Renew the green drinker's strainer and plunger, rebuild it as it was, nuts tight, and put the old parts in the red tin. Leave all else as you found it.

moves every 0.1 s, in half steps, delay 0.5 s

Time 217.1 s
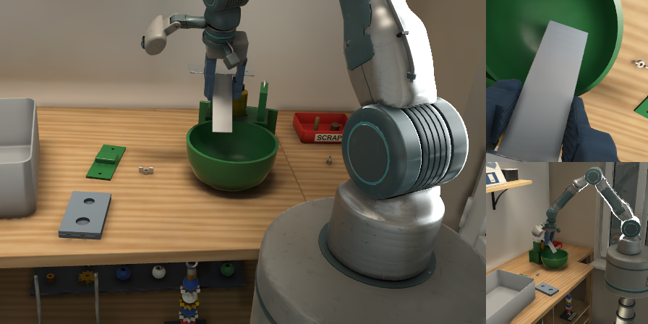C530 R499637561497597524401500490043e534511482

hold
hold
R501498498
hold
hold
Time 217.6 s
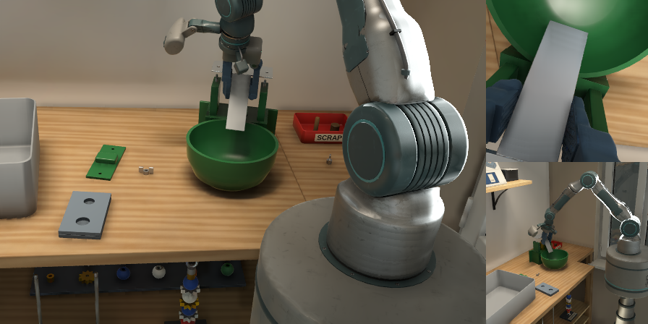C530 R508643576501595531400500505043e535518492

hold
R500498497
hold
hold
hold
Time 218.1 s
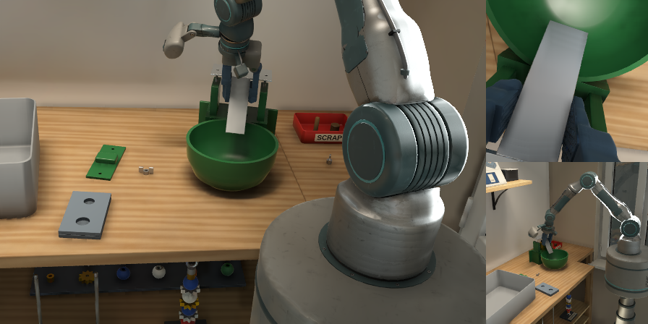C530 R508645576502595531400500504043e535518492

R503502497503500500500
R503510497
R501514498503502500500
R501514498
hold
hold
